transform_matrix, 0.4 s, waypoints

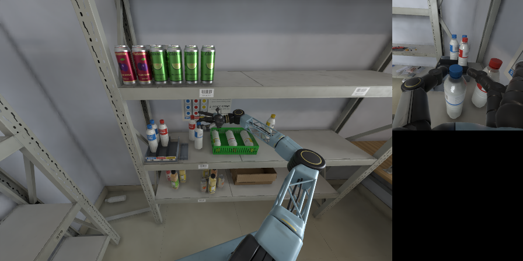R 817 -67 1148, 20 96 -18, 98 -21 0, 44, tips 0 -35 175, 30 125 157, 0 32 178, -30 124 158. Base. Head -15 34. Camera 28 180 1650, 80 -22 -56, -27 -96 0
matrix: 0.041 0.978 0.205 0.817 0.173 -0.209 0.963 -0.067 0.984 -0.004 -0.177 1.148; gripper: 0.044; thumb: 0.000 -0.035 0.175; index: 0.030 0.125 0.157; middle: 0.000 0.032 0.178; ring: -0.030 0.124 0.158
base: 0.000 0.000 0.000
head: -0.270 0.594

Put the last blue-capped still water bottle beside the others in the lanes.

matrix: 0.165 0.784 0.598 0.810 0.212 -0.621 0.755 -0.065 0.963 0.003 -0.269 1.152; thumb: 0.000 -0.035 0.176; index: 0.030 0.124 0.157; middle: 0.000 0.033 0.178
